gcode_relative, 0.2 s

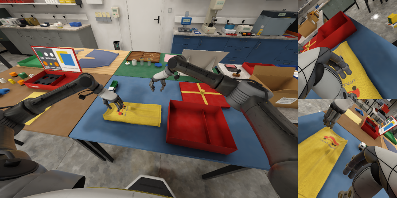R 685 35 157, 0 0 -100, -1 100 0, 37, tips 14 24 134, 24 78 135, 6 78 135, -11 78 132. L 509 300 108, 0 0 -100, -1 100 0, 43, tips 14 -21 134, 25 -80 135, 7 -80 135, -11 -81 131. Base. Head 9 46. Camera 136 14 625, 69 10 -72, 15 -99 0

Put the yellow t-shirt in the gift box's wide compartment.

T1 G91 G1 X-3.0 Y8.3 Z-2.1 A0.0 B0.0 C0.0 S40.4
T1 M100 (thumb) -0.6 -2.4 0.0
T1 M100 (index) 0.0 2.0 0.0
T1 M100 (middle) 0.0 2.1 0.0
T1 M100 (ring) 0.0 3.1 0.0
T2 G91 G1 X-0.7 Y-4.6 Z-0.1 A0.0 B0.0 C0.0 S44.7
T2 M100 (thumb) -0.4 1.2 0.0
T2 M100 (index) 0.0 -0.9 0.0
T2 M100 (middle) 0.0 -1.0 0.0
T2 M100 (ring) 0.0 -1.3 0.0
